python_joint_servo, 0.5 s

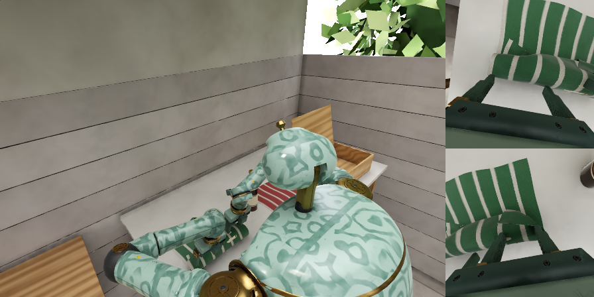R joints 110 25 -118 118 -130 78 -105, 450 -93 74, 25 0 -97, -1 -100 0, 59. L joints 90 27 -100 122 93 -103 132, 415 73 65, 26 1 -97, 1 -100 0, 100. Torso joints 282. Base. Camera -129 394 827, 71 -55 -44, -63 -77 -5
right.servo_j([1.920, 0.442, -2.062, 2.052, -2.274, 1.359, -1.825])
right.gripper.move(0.059)
left.servo_j([1.579, 0.473, -1.738, 2.137, 1.618, -1.800, 2.296])
left.gripper.move(0.100)
torso.move(0.282)
base.move(0.000, 0.000, 0.000)

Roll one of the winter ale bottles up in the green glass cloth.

right.servo_j([1.927, 0.441, -2.062, 2.051, -2.269, 1.363, -1.829])
right.gripper.move(0.060)
left.servo_j([1.579, 0.470, -1.682, 1.966, 1.638, -1.750, 2.100])
